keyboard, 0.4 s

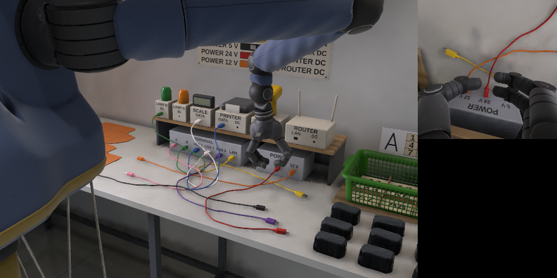R 214 592 1328, 18 98 3, -88 14 46, 21, tips 0 -22 158, 15 21 159, -15 21 160. Base. Camera 662, 0 35 94, 100 0 0

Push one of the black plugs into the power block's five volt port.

> a7 r3 s9
